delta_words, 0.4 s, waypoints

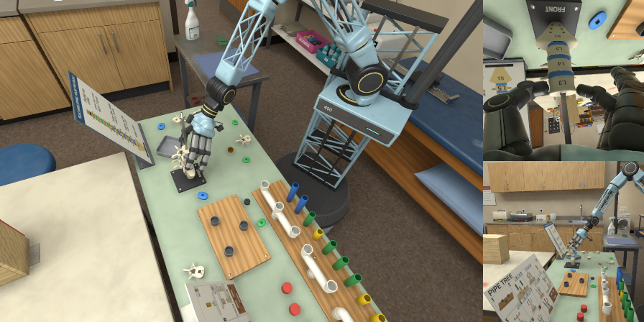R -157 749 634, -46 80 -39, 48 -14 -86, 47, tips 0 -38 161, 30 94 176, 0 33 161, -30 95 176. Base. Camera 934, 6 78 62, 100 -8 0

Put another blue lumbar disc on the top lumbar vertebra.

R up 1 away 1 open 17t500491509i500520489m500509509r500520489 B500500500
